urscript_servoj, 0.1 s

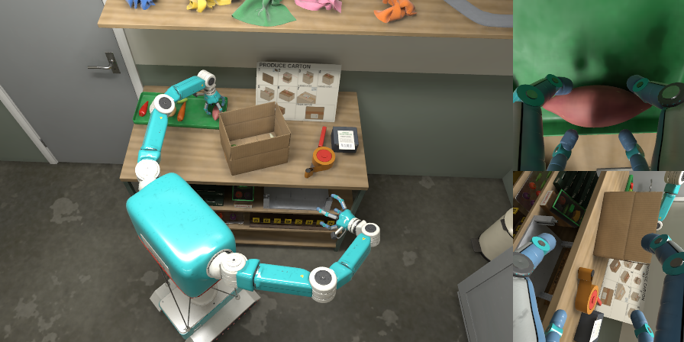R joints 81 77 -84 70 -8 80 128, 520 -319 166, -1 93 -37, 69 28 67, 110, tips 0 -62 123, 62 0 123, 0 62 123, -62 0 124. L joints 94 67 -108 49 -53 73 79, 584 511 46, 9 -11 -99, 8 99 -10, 73, tips 0 46 123, 42 0 123, 0 -41 123, -41 0 123. Torso joints 362. Base. Camera -206 -681 1642, 36 40 -84, 74 -67 0
servoj([1.4126, 1.3483, -1.4605, 1.2137, -0.1364, 1.3960, 2.2418]) # right
rq_move(32) # right
set_thumb([0.000, -0.062, 0.123]) # right
set_index([0.062, 0.000, 0.123]) # right
set_middle([0.000, 0.062, 0.123]) # right
set_ring([-0.062, 0.000, 0.124]) # right
servoj([1.6372, 1.1634, -1.8894, 0.8532, -0.9322, 1.2757, 1.3746]) # left
rq_move(107) # left
set_thumb([0.000, 0.046, 0.123]) # left
set_index([0.042, 0.000, 0.123]) # left
set_middle([0.000, -0.041, 0.123]) # left
set_ring([-0.041, 0.000, 0.123]) # left
set_torso([0.362])
set_base([0.000, 0.000, 0.0000])

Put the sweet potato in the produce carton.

servoj([1.4125, 1.3477, -1.4605, 1.2129, -0.1364, 1.3963, 2.2417]) # right
rq_move(31) # right
servoj([1.6290, 1.1783, -1.8900, 0.8686, -0.9343, 1.2649, 1.3703]) # left
rq_move(92) # left
set_thumb([0.000, 0.047, 0.123]) # left
set_index([0.047, 0.000, 0.123]) # left
set_middle([0.000, -0.047, 0.123]) # left
set_ring([-0.047, 0.000, 0.123]) # left
set_base([0.000, 0.000, 0.0001])
